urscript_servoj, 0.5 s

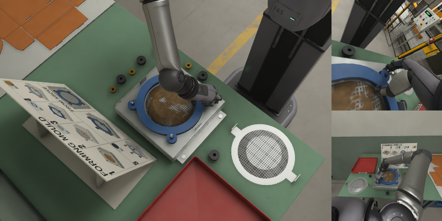R joints 105 33 48 98 -35 -57 -105, 393 -49 66, 0 0 -100, -71 71 0, 41, tips 13 13 104, 21 67 105, 5 67 105, -8 34 53. Torso joints 805. Base. Camera 768 176 991, -27 -29 -92, -68 74 -3
servoj([1.8384, 0.5798, 0.8319, 1.7072, -0.6092, -0.9877, -1.8243])
rq_move(124)
set_thumb([0.013, 0.013, 0.104])
set_index([0.021, 0.067, 0.105])
set_middle([0.005, 0.067, 0.105])
set_ring([-0.008, 0.034, 0.053])
set_torso([0.805])
set_base([0.000, 0.000, 0.0000])

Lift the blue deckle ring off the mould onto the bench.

servoj([1.8842, 0.5858, 0.8321, 1.7627, -0.6665, -0.9664, -1.7505])
rq_move(172)
set_thumb([0.017, 0.054, 0.088])
set_index([0.018, 0.044, 0.100])
set_middle([0.004, 0.045, 0.098])
set_ring([-0.008, 0.034, 0.051])
set_base([0.000, 0.000, 0.0001])
